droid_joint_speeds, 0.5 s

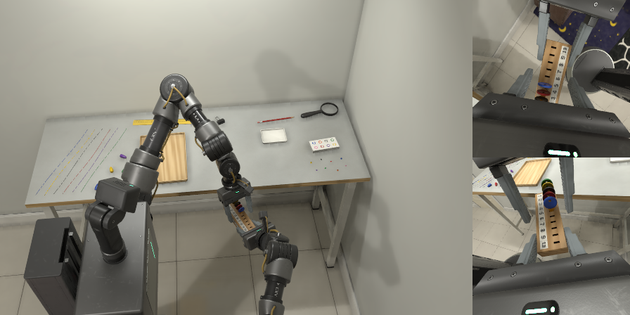R joints 79 -3 -73 78 -57 19 -121, 440 225 114, -36 77 -53, 91 42 0, 50. L joints -35 130 39 135 -43 14 -74, 422 268 137, 17 -31 -94, -90 -43 -2, 70. Torso joints 599. Camera 328 -728 1519, 6 67 -74, 100 -9 -1

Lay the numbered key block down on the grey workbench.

[0.00, 0.00, 0.00, 0.00, 0.00, 0.00, 0.00, 0.64, -0.14, 0.04, -0.01, -0.01, 0.07, -0.11, -0.01, 0.36, 0.000]
